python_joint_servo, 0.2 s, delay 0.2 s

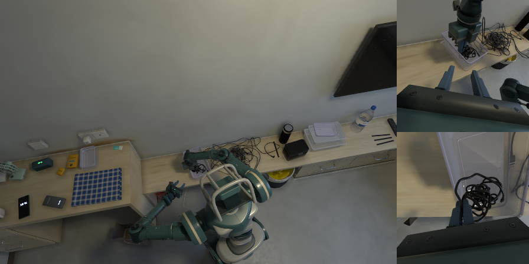R joints 72 -4 -116 43 96 -61 58, 529 -9 89, 0 0 -100, -16 -99 0, 4. L joints 65 60 -108 113 19 -7 44, 428 126 189, 44 -69 -58, -84 -54 0, 40. Torso joints 249. Base. Camera -240 236 1998, 46 -21 -86, -52 -85 -7
right.servo_j([1.264, -0.062, -2.022, 0.743, 1.676, -1.061, 1.010])
right.gripper.move(0.004)
left.servo_j([1.140, 1.046, -1.886, 1.966, 0.327, -0.126, 0.771])
left.gripper.move(0.040)
torso.move(0.249)
base.move(0.000, 0.000, 0.000)

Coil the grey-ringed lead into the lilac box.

right.servo_j([1.276, -0.016, -2.027, 0.814, 1.659, -1.049, 0.993])
right.gripper.move(0.000)
left.servo_j([1.138, 1.046, -1.885, 1.965, 0.326, -0.127, 0.771])
